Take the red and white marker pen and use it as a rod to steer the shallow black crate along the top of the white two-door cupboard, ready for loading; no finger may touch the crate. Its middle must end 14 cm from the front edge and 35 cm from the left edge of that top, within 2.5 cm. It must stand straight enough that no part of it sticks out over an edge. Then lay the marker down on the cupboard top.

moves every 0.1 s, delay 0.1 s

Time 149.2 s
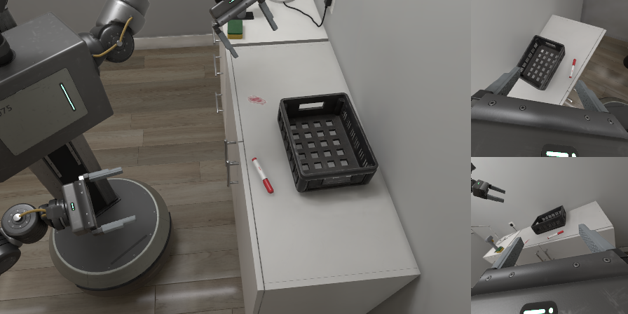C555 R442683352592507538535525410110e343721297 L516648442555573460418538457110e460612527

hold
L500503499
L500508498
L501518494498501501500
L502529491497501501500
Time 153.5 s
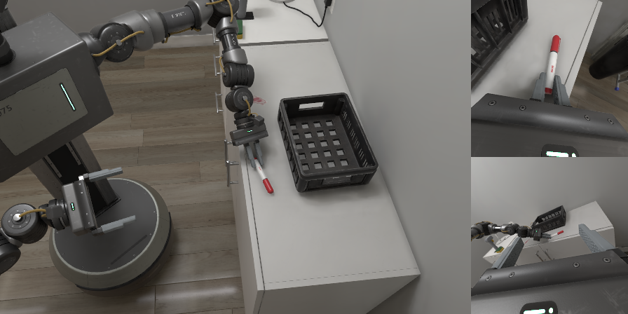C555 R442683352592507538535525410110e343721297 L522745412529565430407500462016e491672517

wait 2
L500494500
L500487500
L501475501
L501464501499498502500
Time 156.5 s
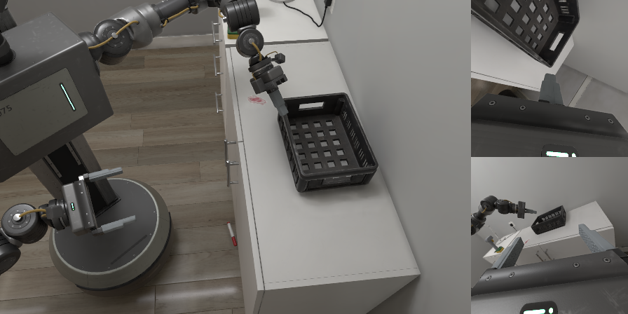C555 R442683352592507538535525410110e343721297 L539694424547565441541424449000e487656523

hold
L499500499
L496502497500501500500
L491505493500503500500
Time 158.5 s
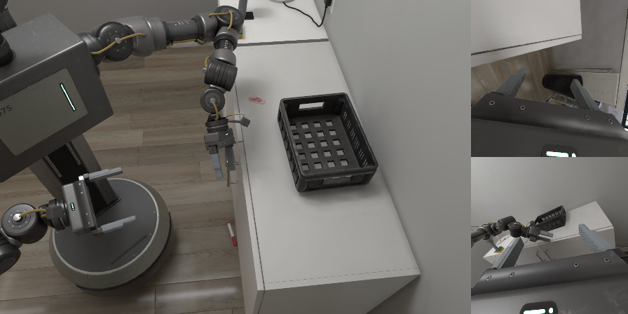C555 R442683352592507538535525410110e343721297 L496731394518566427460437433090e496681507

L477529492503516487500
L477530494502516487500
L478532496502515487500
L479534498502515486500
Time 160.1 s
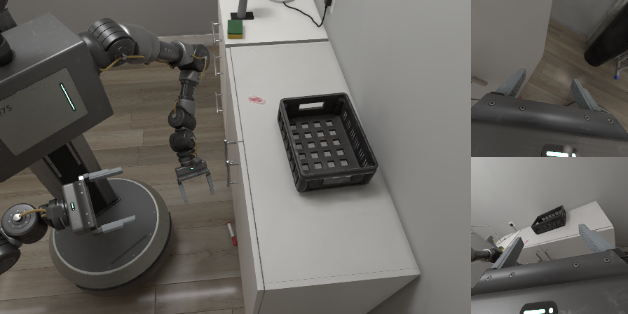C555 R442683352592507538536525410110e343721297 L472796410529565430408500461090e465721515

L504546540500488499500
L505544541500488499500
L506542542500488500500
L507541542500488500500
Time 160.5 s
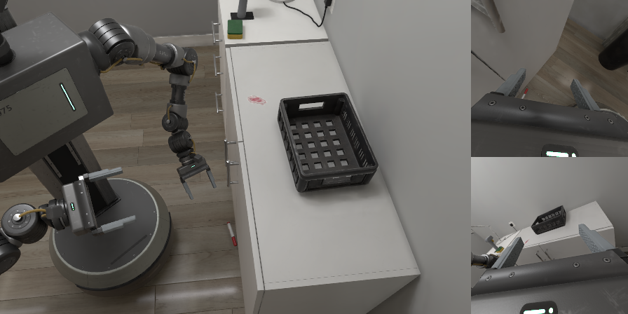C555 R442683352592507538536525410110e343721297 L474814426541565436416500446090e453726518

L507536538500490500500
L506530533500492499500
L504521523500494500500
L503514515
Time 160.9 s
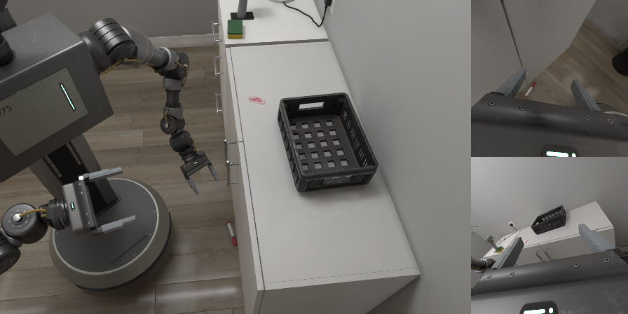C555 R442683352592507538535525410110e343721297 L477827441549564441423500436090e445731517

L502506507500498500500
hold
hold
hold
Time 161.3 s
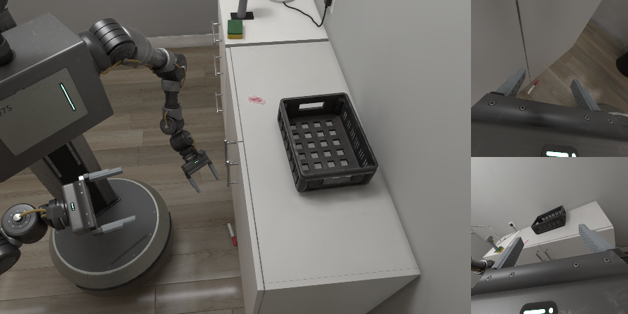C555 R442683352592507538535525410110e343721297 L477830443550564442425500434090e443732517

hold
R500502500 L500502499
R500505500e500505500 L500504500e503505499
R500508500e501508499 L500508500e503508500
R500511500e501511499 L500512500e502512501
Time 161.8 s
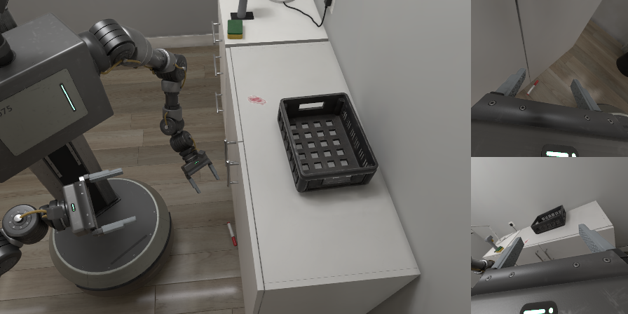C555 R442685352592507538535525410110e342722297 L477831443550564442425500434090e443733516

R500514500e500515499 L500515500e500515500
R500518500e500519500 L500518500e500519500
R500522500e500522500 L500521500e500522500
R500525500e499525501 L500525500e499524499
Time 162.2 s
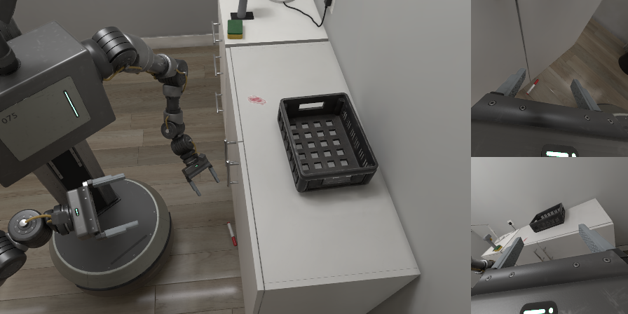C555 R442691352592507538536525410110e343728297 L477838443550564442425500434090e443739516

R500528500e497528503 L500528500e498526497
R500527500e497528503 L500527500e498526497
R500524500e499524501 L499524500e499524499
R500523500e500523500 L499523500e500523500
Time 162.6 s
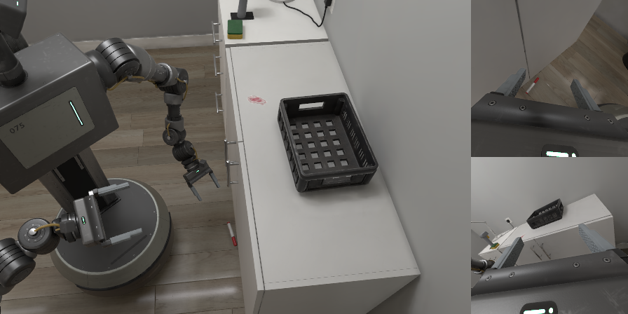C555 R442702352592507538536525410110e342738298 L477848443550564442425500434090e443749515

R500522500e500523500 L500523500e500523500
R500523500e500523500 L500523500e500522500
R500523500e500523500 L500523500e500523500
R500522500e500522499 L500521500e501522501
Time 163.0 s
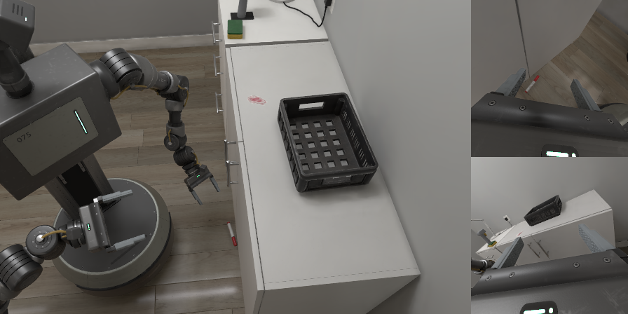C555 R443711352592507538536525410110e342747298 L477858443550564442425500434090e443758515

R499522500e500522500 L500522500e500522500
R499521500e500521500 L500521501e500521500
R500521500e500522500 L499522500e500522500
R500520500e501521499 L500520500e501521501
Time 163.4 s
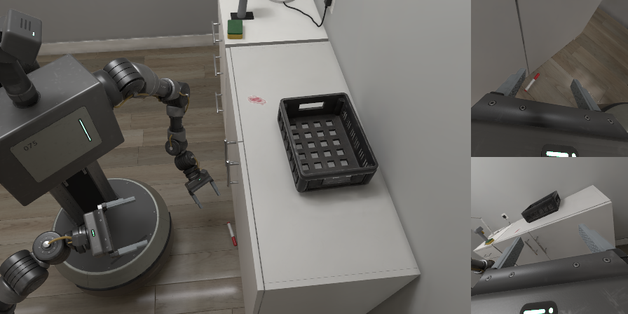C555 R442720352592507538535525410110e342757298 L477866443550564442425500434090e443767515

R500523500e500523500 L500522500e500523500
R500523500e500523500 L500523500e500523500
R500522500e500522499 L500522500e500523500
R500523500e500523500 L500523500e500523500
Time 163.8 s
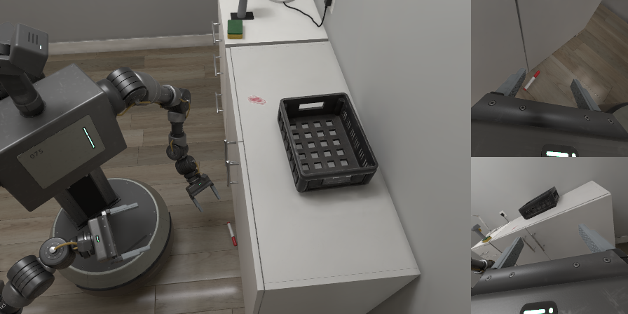C555 R442729352592507538535525410110e342766298 L477875443550564442425500434090e443776515

R500523500e500523500 L500523500e500523500
R500522500e500522500 L500522500e500523500
R500521500e501521499 L500521500e500521500
R500523500e499523501 L500523500e500523500
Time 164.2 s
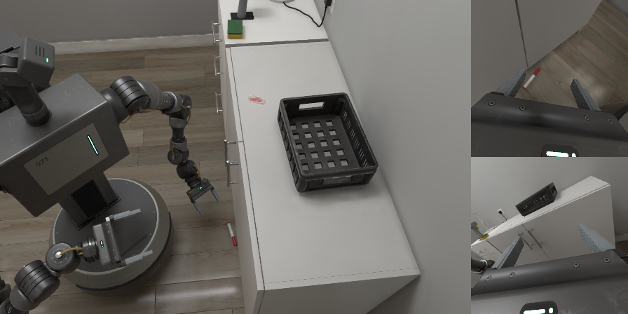C555 R442738352592507538536525410110e342774298 L477884443550564442425500434090e443785515

R500523500e500523500 L500523500e500523500
R500522500e501522499 L500522500e500522501
R500522500e500522499 L500522500e500522501
R500523500e499523501 L500523500e500523499
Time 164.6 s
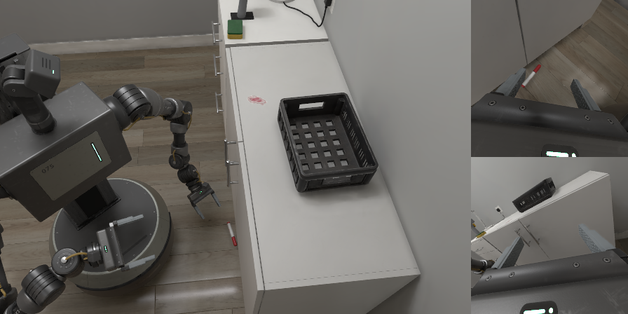C555 R442747352592507538535525410110e342783298 L477893443550564442425500434090e443794516

R500523500e499523501 L500523500e500522499
R500520500e501521500 L500521500e500521501
R500521500e501521499 L500521500e500521501
R500522500e500522499 L500522500e501522501
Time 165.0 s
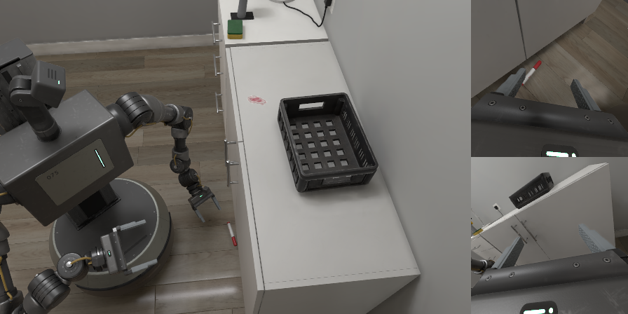C555 R442756352592507538536525410110e342792298 L477902443550564442425500434090e443803515

R500524500e499523500 L500523500e500523500
R499522500e500522500 L500522500e500522500
R499522500e500523500 L499522500e500522500
R500522500e501522500 L499522500e500522500
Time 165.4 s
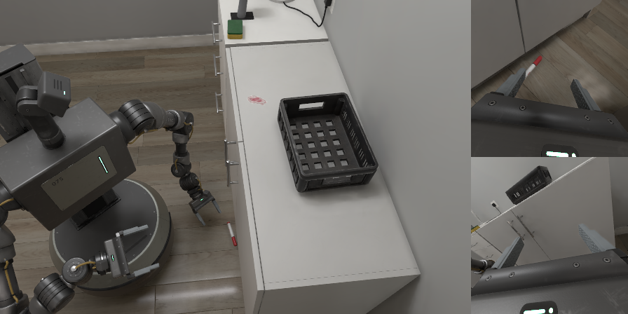C555 R442765352592507538535525410110e342801298 L477911443550564442425500434090e443812515

R500522500e500523500 L500522500e500522500
R500522500e500522500 L501522500e500522500
R500522500e500522500 L500522500e500522500
R500522500e501521499 L500522500e500522500
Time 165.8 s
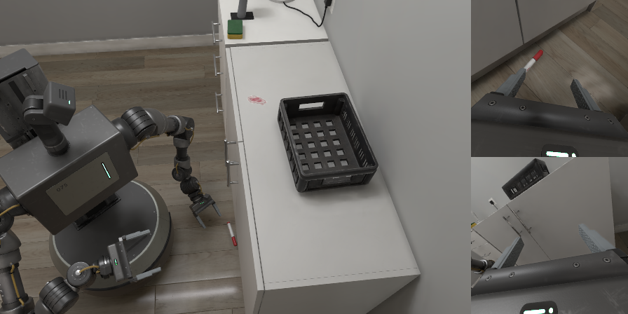C555 R442774352592507538536525410110e342810298 L477920443550564442425500434090e443821515

R500520500e502520498 L500520500e501521502
R500517500e504517496 L500516500e502519504
R500513500e503513497 L500513500e502515503
R500509500e501509498 L500510500e501510501
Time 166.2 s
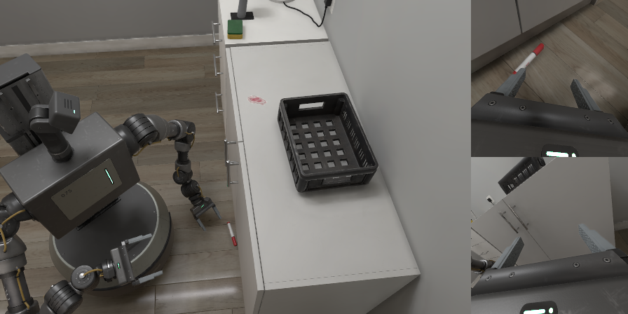C555 R442781352592507538535525410110e342818297 L477928443550564442425500434090e443829516

R500506500e500506500 L500506500e500506500
hold
L500501500
hold
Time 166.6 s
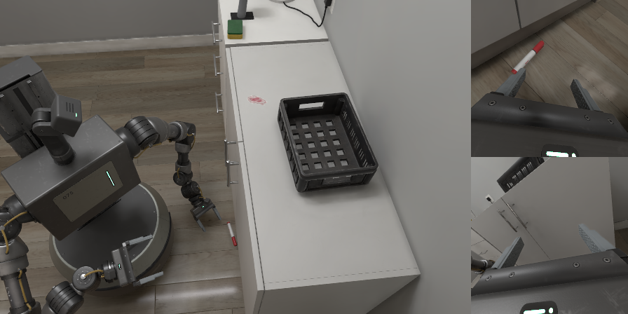C555 R442783352592507538535525410110e343821296 L477930443550564442425500434090e443832517

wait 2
L503501501
L507503501
L514505502
L519507503500501500500
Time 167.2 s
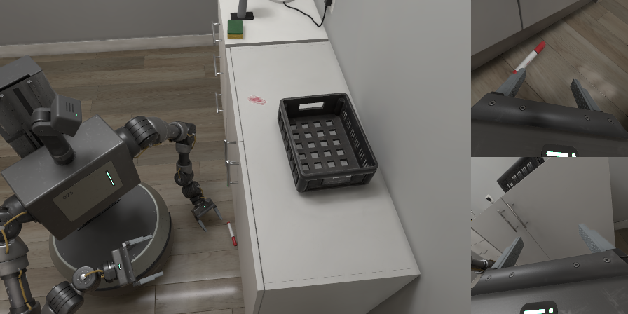C555 R442783352592507538535525410110e343821297 L479930444550564442425500434090e444832516

L525510504500502500500
L529514504500503500500
L527518503500504500500
L522521500
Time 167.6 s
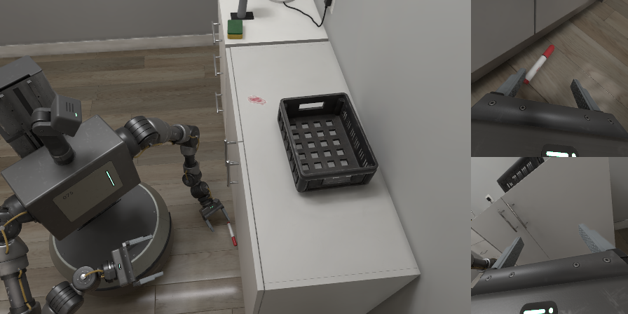C555 R442783352592507538535525410110e343821297 L489935445549564441423500437090e448833513

L513522498501502500500
L506520497
L502515497
L500511498500500500500
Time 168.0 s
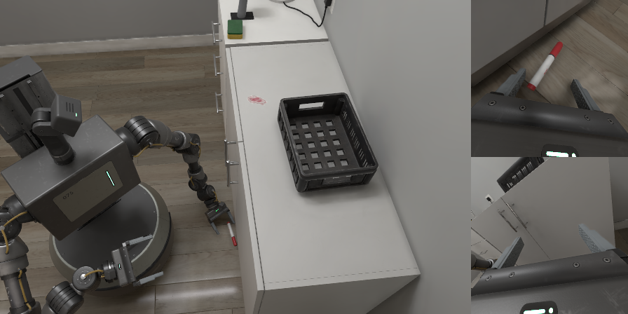C555 R442783352592507538535525410110e343821297 L494943444547564440421500439090e449838505

hold
hold
hold
L500500500500500500493
hold
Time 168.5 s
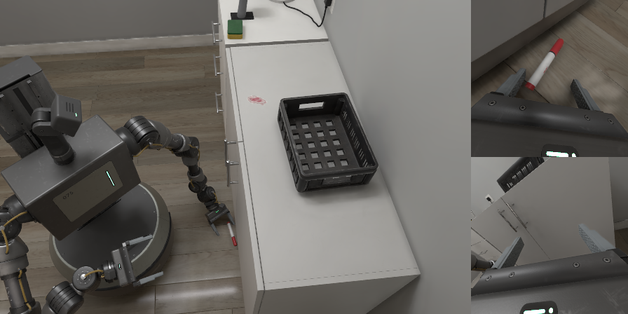C555 R442783352592507538535525410110e343821297 L494945444547564439421500439090e448840502

L500500500500500500493
L500500500500500500494
hold
hold
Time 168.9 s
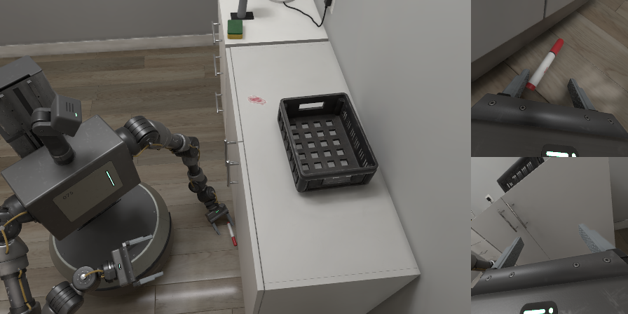C555 R442783352592507538535525410110e343821297 L494945444547564439421500439077e448840502

L500500500500500500493
hold
L499501500500500500493
hold
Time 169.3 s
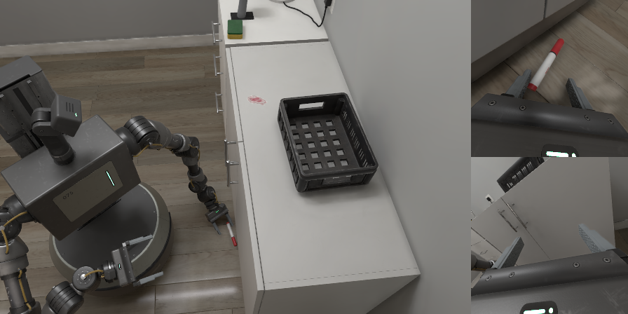C555 R442783352592507538535525410110e343821297 L494945444547564439421500439064e448840502

L499501500500500500494
hold
hold
hold
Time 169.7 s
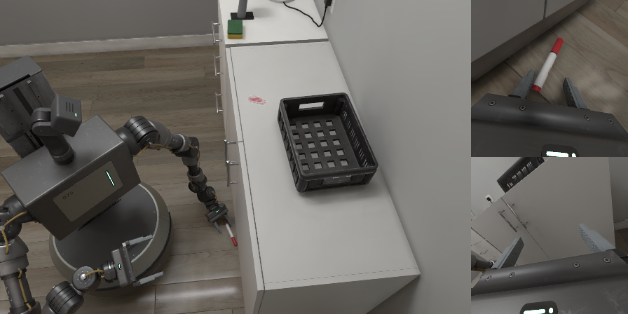C555 R442783352592507538535525410110e343821297 L494945444547564439421500439057e447840502

L500500500500500500493
hold
L501500501501500500493
L501500500
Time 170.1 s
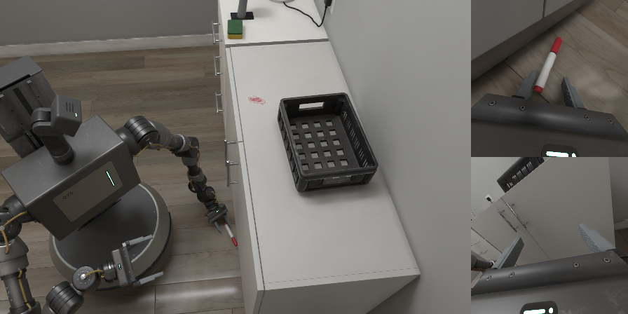C555 R442784352592507538535525410110e343821297 L494945444547564439421500439044e447840502

L500500499500500500494
hold
hold
hold
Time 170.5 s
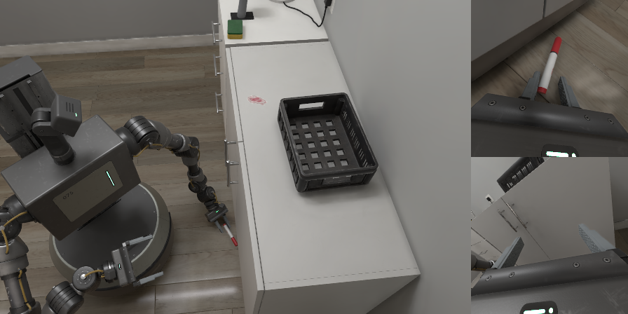C555 R442783352592507538535525410110e343821297 L494945444547564439421500439037e448840502

L501500500500500500493
hold
L500500500500500500496
hold
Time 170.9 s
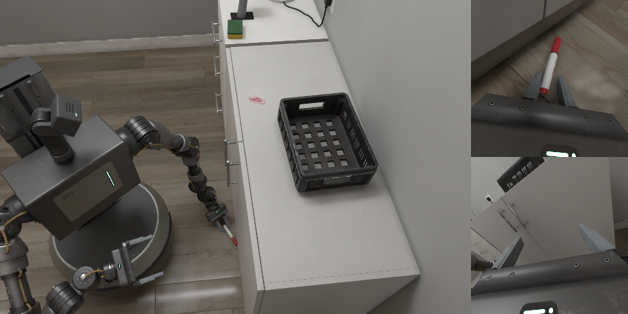C555 R442783352592507538535525410110e343821297 L494945444547564439421500439026e448840502

L500500500500500500495
hold
hold
hold
L500500500500500500493
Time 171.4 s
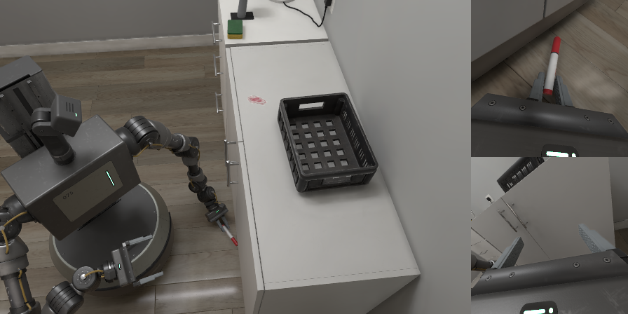C555 R442783352592507538535525410110e343821297 L494945444547564439421500439021e448840502

hold
L500500500500500500493
hold
hold
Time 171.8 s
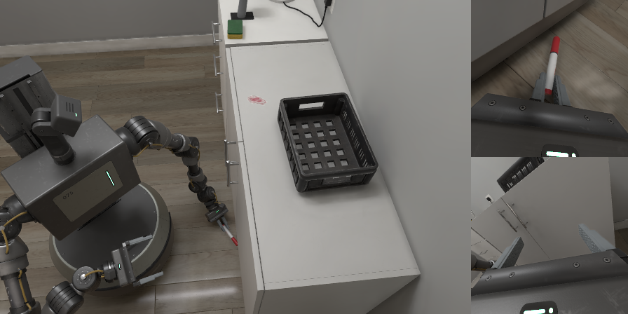C555 R442783352592507538535525410110e343821297 L494945444547564439421500439016e448840502

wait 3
L498496500
L495491499
L487484496500501500500
L479479493500504500500
L470474490500506500500
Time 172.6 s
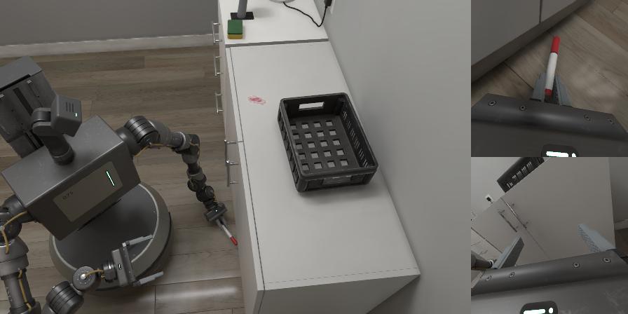C555 R442783352592507538535525410110e343821297 L492942443547564439421500439016e448838505

L465471488500507500500
L467472489499507500500
L476474491499506500500
L485480494499505500500
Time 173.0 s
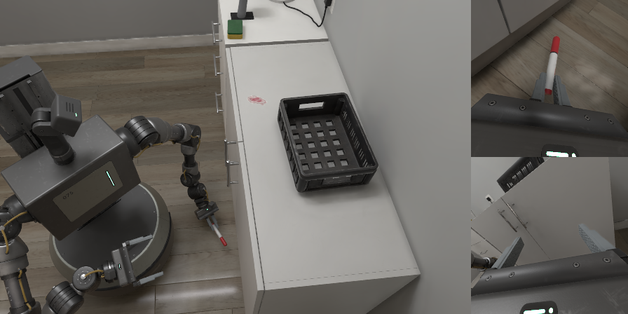C555 R442783352592507538536525410110e343821297 L479931439541565436416500446016e450831514

L492486497
L498492499
hold
hold
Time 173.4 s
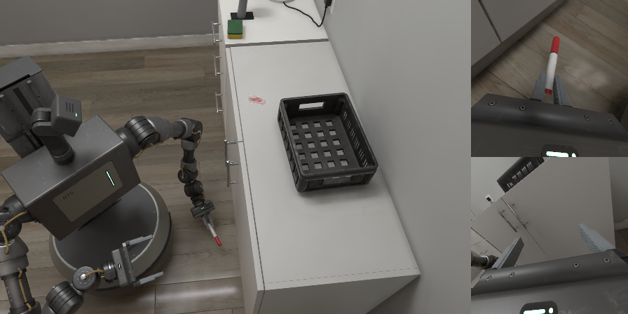C555 R442783352592507538535525410110e343821297 L475925437538564434413500450016e451828518

hold
R500499500 L500499500
R500497500e500497500 L500497500e499497500
R500493500e500494500 L500494500e499493500
R499490500e499490501 L500490500e499490500
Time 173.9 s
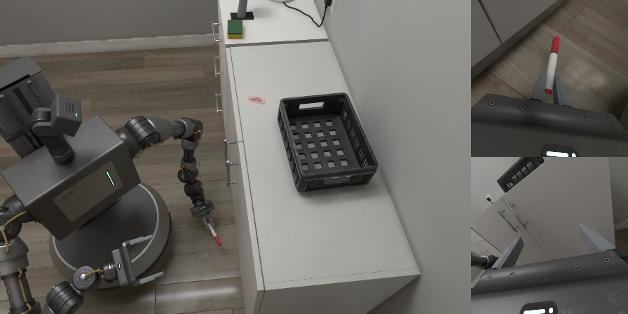C555 R443783352592507538535525410110e343821296 L475924438538564434414500450016e451827518

R499487500e499487501 L500487500e500486500
R500483500e499483500 L500483500e500483500
R500479500e500479500 L500480500e500479500
R500477500e501477499 L500477500e500477501
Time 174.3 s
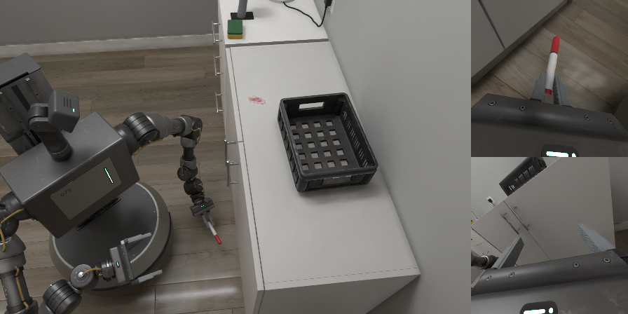C555 R442778352592507538536525410110e343815296 L475919438538564434414500450016e451822518

R500474500e502474498 L500474500e502475502
R500473500e503473497 L500472500e502474503
R500474500e502474498 L500473500e502475502
R500477500e501477499 L499477500e500477501
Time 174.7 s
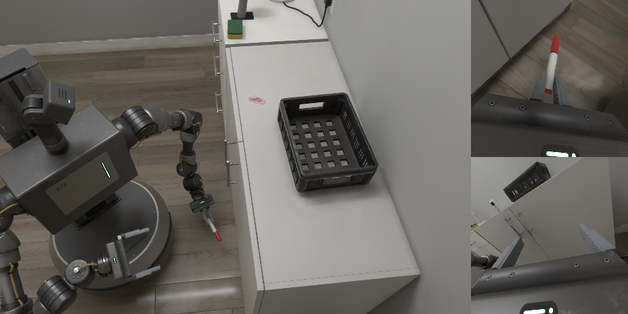C555 R442768352592507538536525410110e344805296 L475909438538564434414500450016e452812518

R500478500e500478500 L500479500e500479500
R500478500e500478500 L500478500e499478500
R500477500e500478500 L500477500e500477500
R500479500e499479501 L499479500e499478499
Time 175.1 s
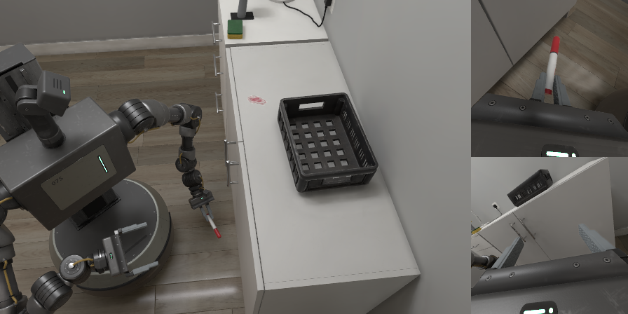C555 R442758352592507538535525410110e344796295 L475900438538564434414500450016e452803519

R500478500e499478501 L500478500e500478499
R500477500e500477500 L500477500e500477500
R499477500e500478500 L500477500e500478500
R500478500e499478500 L500478500e500478500
